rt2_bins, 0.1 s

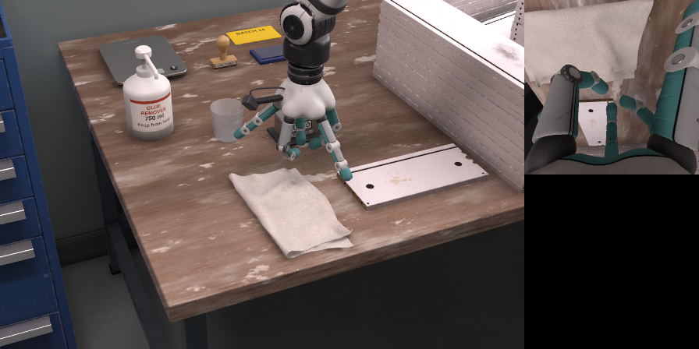R 561 -157 77, 0 0 -100, -21 -98 0, 26, tips 0 -21 133, 113 -37 129, 12 17 132, -12 17 132, -112 -36 130. Camera 213 875 797, 31 -75 -58, -92 -38 0

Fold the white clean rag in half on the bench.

0 117 137 128 128 128 93 213 128 128 128 128 128 128 128 128 128 128 128 128 128 128 128
